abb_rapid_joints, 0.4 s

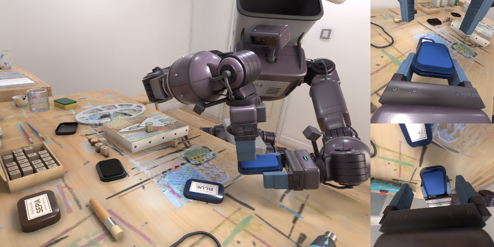R joints 114 62 -44 83 89 -100 -36, 847 -198 144, 0 22 -98, -99 15 3, 94. L joints 101 18 -19 59 98 -70 114, 853 -139 81, -14 -96 -23, -99 14 2, 70. Torso joints 30. Camera 1346 -337 382, -93 -1 -37, -3 100 6
T_ROB_R: MoveAbsJ [113.6,62.5,-44.1,82.7,88.5,-99.9,-36.2], vmax, fine, tool0;
T_ROB_R: g_MoveTo 94.0;
T_ROB_L: MoveAbsJ [101.5,18.2,-19.4,59.2,98.0,-70.4,114.5], vmax, fine, tool0;
T_ROB_L: g_MoveTo 70.2;
Set_torso [29.6];

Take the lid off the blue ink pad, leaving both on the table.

T_ROB_R: MoveAbsJ [113.4,62.2,-43.7,83.0,88.6,-99.3,-35.8], vmax, fine, tool0;
T_ROB_L: g_MoveTo 60.0;
